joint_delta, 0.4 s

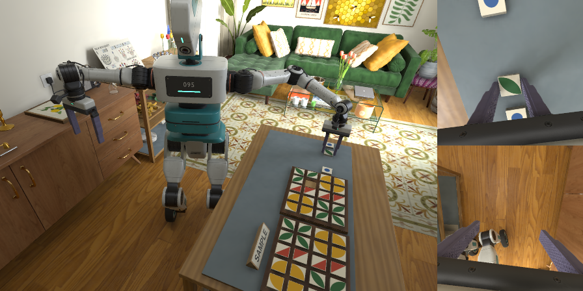R joints 124 81 -103 116 -76 106 -119, 350 -390 241, 0 0 -100, -42 -91 0, 128. L joints 93 125 -108 81 -89 75 -67, 83 722 27, 0 0 -100, -39 -92 0, 47. Torso joints 275. Base. Camera 1221 170 818, -82 -3 -57, -5 100 2

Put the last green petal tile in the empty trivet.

L495502508504501503501493 B500500500
